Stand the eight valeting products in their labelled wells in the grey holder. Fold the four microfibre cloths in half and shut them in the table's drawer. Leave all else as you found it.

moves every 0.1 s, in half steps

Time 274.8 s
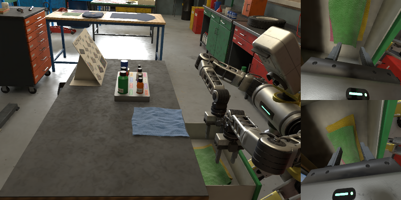C527 R586676497500600491600501507056e580607572 L588676455499600500600501506056e589609384

R484428507 L484430507e511460506
R484428507 L483428510
R483430510 L483430510
R479436512 L479434512
R469448518 L468448517
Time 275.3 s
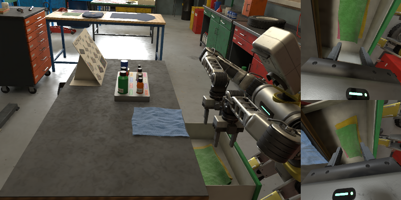C527 R582658499500600491600501507056e585600577 L584659458499600500600501506056e591600386

R457464526502502499500 L456464524502502499500
R445482534e514498516 L444482532
R437494539504502500500e510506517 L435496536
R434500543e507512515 L432502539
R431504542504502500500 L430502540502502499500
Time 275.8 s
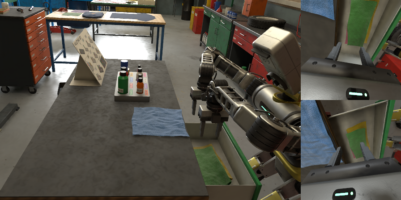C527 R567652509500600493600500506056e588601581 L568652466500600500600500505056e586599396

R431502542504502500500 L430500540e478504549
R431502542504502500500 L430502540503502501500e480504553
R432502544 L430502540e479508556
R432502544503502501500 L430502540503502501500e480512557
R432500544505504502500 L430500540e483512560
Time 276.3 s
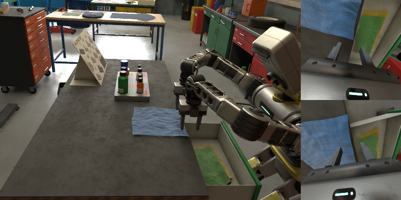C527 R548652521501600496600500504056e588604583 L549652478501600502600499503056e580601411

R433502541 L430502540e488512565
R436502538504502500500 L431504537503502501500
R439504536 L437504535
R448510526 L445510525
R457516517503500501500 L455514516
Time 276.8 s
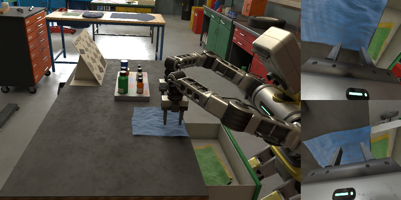C527 R531653531501600499600499502056e584606579 L532653487501600503600499502056e577606429

R466520507 L464520507
R471522500 L472524502
R475524498 L473524499
R474524496 L472524497
R475524498 L475522498
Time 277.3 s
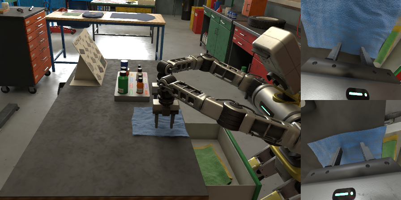C527 R524659531500600500600500502056e580609575 L524659488501600504600499502056e577611437

R478520499 L478522499
R485514500 L485516500
R491508500 L491510500
R495504498
hold
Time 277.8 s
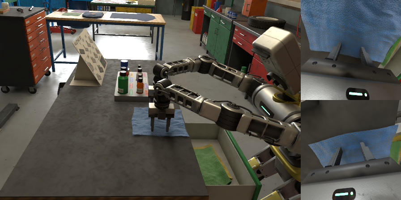C527 R519663531500600500600500502056e578611572 L520663487501600504600499502056e577614442

hold
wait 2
R501502502 L500502500
R501504502500502500500 L500504500
R500506500 L500506500
R499508498 L498506501
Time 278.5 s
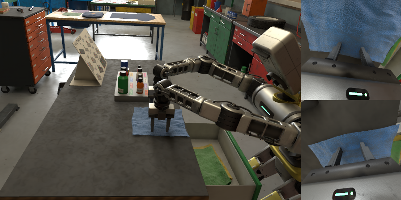C527 R519664531500600500600500501056e578611572 L520664487501600504600499502056e577614441

R502508499 L498506501
R500508500498500501500 L500506500
R500506500 L500506500501500502500
R500504500 L500506500
R500504500
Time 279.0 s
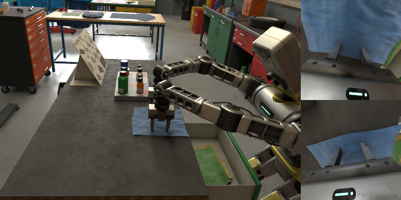C527 R519665531500600499600500501056e579612573 L520665488500600504600500502056e576615440

hold
hold
R500504500500500500497 L500506500500500500497
L500506500500500500496
R497504499501500502497 L500506500500500500508
L498506501500502500497
